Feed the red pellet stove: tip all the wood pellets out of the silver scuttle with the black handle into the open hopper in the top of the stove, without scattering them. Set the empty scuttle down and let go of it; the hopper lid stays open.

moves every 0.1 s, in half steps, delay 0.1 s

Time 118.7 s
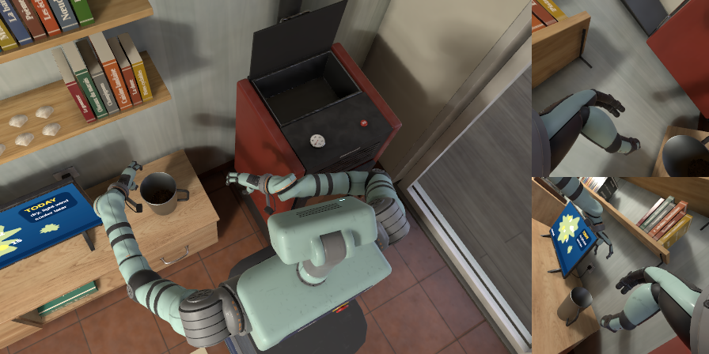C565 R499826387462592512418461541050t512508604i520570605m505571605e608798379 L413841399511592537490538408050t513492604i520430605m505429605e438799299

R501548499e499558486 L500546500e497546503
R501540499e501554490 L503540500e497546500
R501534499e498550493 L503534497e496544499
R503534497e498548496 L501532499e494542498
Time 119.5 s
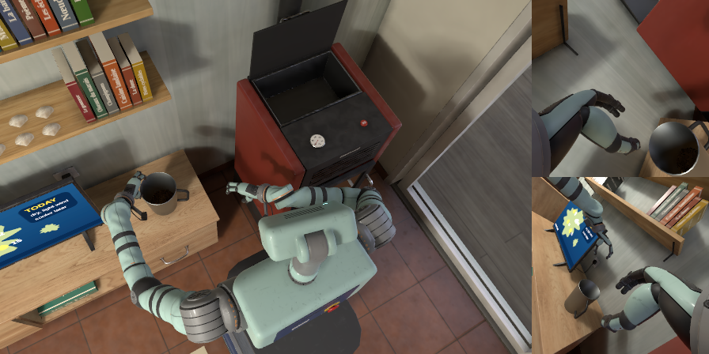C565 R498846387462592512418461541050t512508604i520570605m505571605e608823375 L413861400510593536490537408050t513492604i520430605m505429605e436820298

R501536499e498550496 L501538499e493546499
R501538499497500500500e497552495 L501538499e493546499
R501538499e497552495 L501536499e491546498
R501538499e498552496 L501538499e491546498
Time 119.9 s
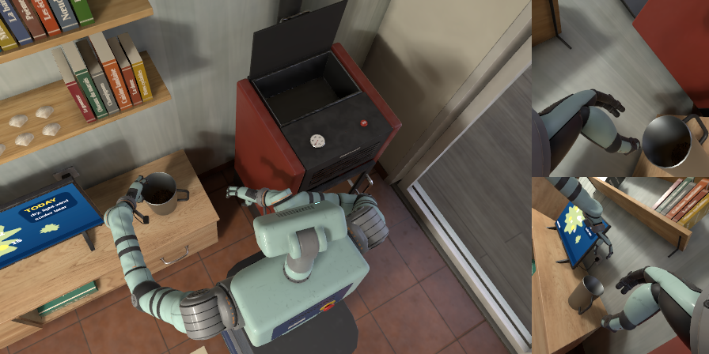C565 R498855387462592511418461542050t512508604i520570605m505571605e608834374 L413870400510593537490537408050t513492604i520430605m505429605e435830297

R501536499e497550497 L501536499e491546498
R501538499e497552497 L501536499e491546498
R501538499e497552495 L501538499499500499500e489546498
R501538499e497554495 L503538497e489546498
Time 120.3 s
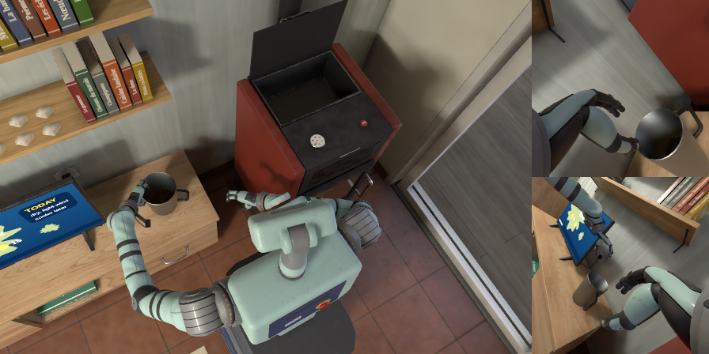C565 R498864387462592511418462542050t512508604i520570605m505571605e607846373 L413879399510593536490537408050t513492604i520430605m505429605e433841296

R501536499e496552496 L501534499e490546496
R501538499e496554496 L501536499e489546498
R501538499e494556495 L503538500e487546497
R501536499e495556493 L501536499503500500500e486546495
